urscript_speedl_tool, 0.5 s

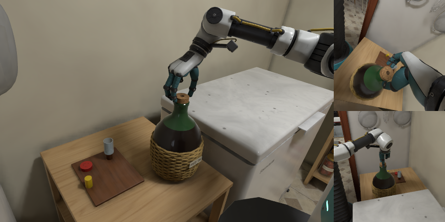R 69 299 632, 0 100 0, -83 0 -56, 53, tips 14 12 124, 25 80 125, 6 80 125, -10 40 59, -22 40 54. Base. Camera 608, 4 49 87, 100 -7 0

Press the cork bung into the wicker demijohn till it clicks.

speedl(in_tool([0.001, 0.000, -0.030, 0.00, 0.00, 0.00]), a=5)
rq_move(122)
set_thumb([0.001, 0.003, 0.000])
set_index([-0.001, -0.002, 0.000])
set_middle([0.001, -0.003, 0.001])
set_ring([0.000, 0.000, 0.006])
set_little([0.001, -0.004, 0.006])
set_base([0.000, 0.000, 0.000])
